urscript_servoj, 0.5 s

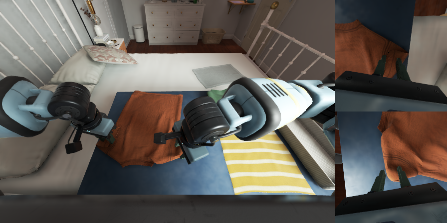R joints 120 27 -93 132 -99 82 -8, 350 -45 842, 6 13 -99, 92 38 10, 34. L joints 122 57 -96 130 -94 86 -119, 396 233 829, -1 2 -100, 22 97 1, 28. Torso joints 338. Base. Head 0 52. Camera 212 0 1232, 62 0 -78, 0 -100 0
servoj([2.0888, 0.4762, -1.6160, 2.2956, -1.7252, 1.4309, -0.1434]) # right
rq_move(177) # right
servoj([2.1234, 0.9927, -1.6830, 2.2742, -1.6443, 1.5011, -2.0835]) # left
rq_move(190) # left
set_torso([0.338])
set_base([0.000, 0.000, 0.0000])
set_head([0.0004, 0.8993])

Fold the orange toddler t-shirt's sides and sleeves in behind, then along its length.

servoj([2.0493, 0.4767, -1.6512, 2.2880, -1.7866, 1.4115, -0.1463]) # right
servoj([2.1099, 0.9918, -1.6893, 2.2729, -1.6623, 1.4921, -2.0823]) # left
set_base([0.000, 0.000, 0.0002])
